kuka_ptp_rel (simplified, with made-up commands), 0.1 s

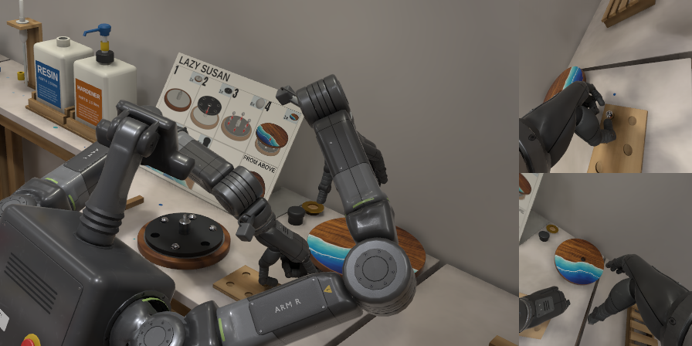R joints 147 39 -73 95 -92 104 -125, 560 -171 244, 0 0 -100, 100 0 0, 96, tips 15 -12 123, 21 106 124, 4 106 125, -13 107 122, -28 104 102. L joints 131 12 -89 108 76 -68 58, 494 -114 25, 0 0 -100, -72 70 0, 17, tips 17 -24 106, 17 -70 108, 6 -44 74, -10 -40 66, -21 -39 59. Torso joints 48. Camera -443 -940 890, 64 63 -45, 72 -69 7

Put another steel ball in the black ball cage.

L: PTP_REL {A1 -0.63, A2 0.06, A3 -0.50, A4 0.20, A5 -0.87, A6 0.37, A7 0.24}
L: GRIP(13.4)
L: SET_thumb({thumb_x 0.3, thumb_y -5.1, thumb_z -0.8})
L: SET_index({index_x -0.2, index_y 5.1, index_z -0.5})
